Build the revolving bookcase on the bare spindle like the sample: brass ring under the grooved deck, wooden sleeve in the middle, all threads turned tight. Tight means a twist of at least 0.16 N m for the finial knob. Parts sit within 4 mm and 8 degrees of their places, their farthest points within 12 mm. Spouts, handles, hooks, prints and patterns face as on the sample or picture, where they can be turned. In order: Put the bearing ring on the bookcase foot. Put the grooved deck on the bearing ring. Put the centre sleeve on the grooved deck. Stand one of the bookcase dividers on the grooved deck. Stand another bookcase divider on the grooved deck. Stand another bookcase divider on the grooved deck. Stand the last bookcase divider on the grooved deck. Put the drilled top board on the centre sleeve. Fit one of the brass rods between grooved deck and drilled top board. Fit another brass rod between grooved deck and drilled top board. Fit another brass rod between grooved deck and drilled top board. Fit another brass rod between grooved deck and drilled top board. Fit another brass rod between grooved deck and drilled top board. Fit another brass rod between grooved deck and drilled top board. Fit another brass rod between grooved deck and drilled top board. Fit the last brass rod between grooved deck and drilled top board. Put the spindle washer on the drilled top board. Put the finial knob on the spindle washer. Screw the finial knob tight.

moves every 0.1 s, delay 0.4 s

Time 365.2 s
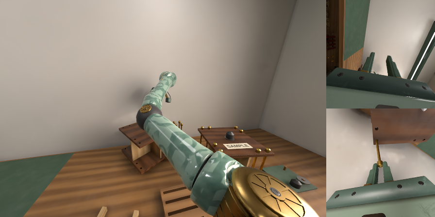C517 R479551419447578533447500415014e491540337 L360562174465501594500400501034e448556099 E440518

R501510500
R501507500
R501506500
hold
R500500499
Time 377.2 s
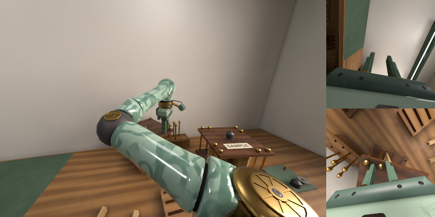C517 R504573376499600501472500404029e472536315 L360562174465501594500400501034e448556099 E440518

R511472519502500508500
R519481532504500512500
R524489541505500514500
R527494546505501515500
R527497547505501515500e549494537
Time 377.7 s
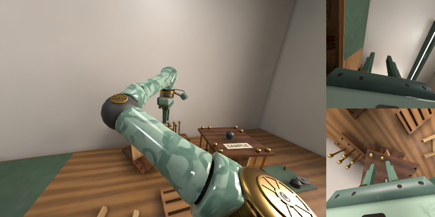C517 R506558379494600502472500404029e476525316 L360562174465500594500400500034e448556099 E440518

R528500547505500515500
R528502546505500515500
R528507545506501515500
R525514543506501514500
R519524533505501513500
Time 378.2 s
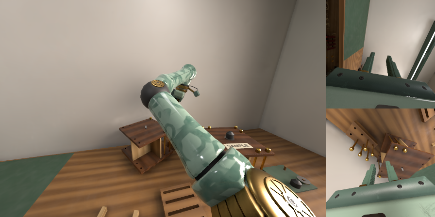C517 R516554398472596507472499404029e497518333 L360562173465501594500400500034e448556099 E440518

R513532522505501512500
R506533511504501510500
R502530504503501507500
R500522501
R500513500501500501500
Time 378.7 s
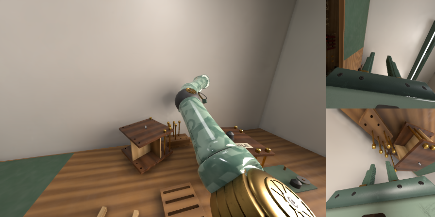C517 R529561421447584514472499404029e525526348 L360561173465501594500400501034e447556099 E440518

R500505499
R501502499
hold
hold
hold
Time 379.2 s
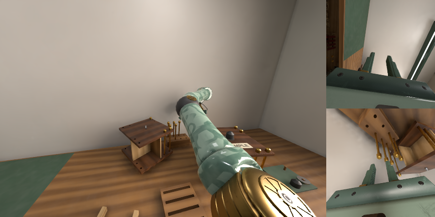C517 R530573423440578518471500404029e527533351 L360561174465501594500400501034e448556099 E440518

R499503501
R498508501501500500500
R497512501
R496514501
R497512501
R498510501
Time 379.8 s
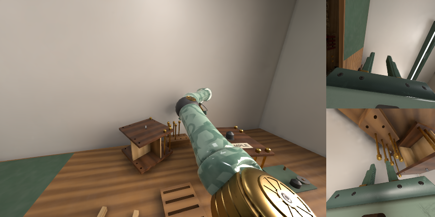C517 R530574423440578518471500404029e526534351 L360562174465501594500400501034e448556099 E440518

hold
R500501500
hold
R500500500500500499470
hold
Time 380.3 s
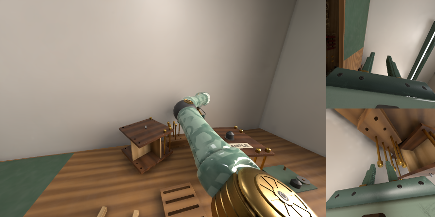C517 R528581424440578518471500404029e525537351 L360561173465501594500400501034e448556099 E440518

hold
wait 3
R501493500
R500486500
R500475499
R500467499
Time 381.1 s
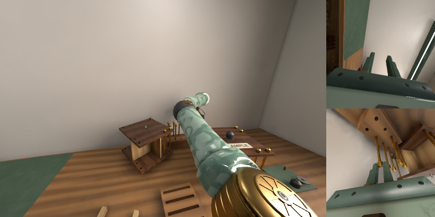C517 R528581424441578518471501404014e524538351 L360562174465501594500400501034e448556099 E440518

R500461498
R499458497500500501500
R498453494
R496449491
R491447489
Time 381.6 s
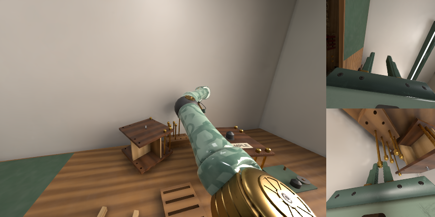C517 R528570424441579518471501404014e525533351 L360561174465501594500400501034e448556099 E440518

R484450489500500501500
R471460490
R460471491
R451482493
R447490494e467498489
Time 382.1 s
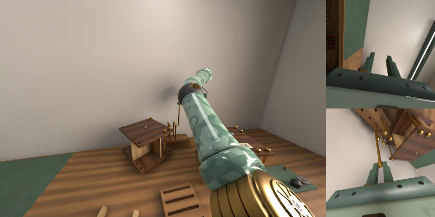C517 R526544419441579519471501404014e528521347 L360561174465500594500400500034e448556099 E440518

R447495494500499501500
R450497495
R457499496
R466499496
R477499496
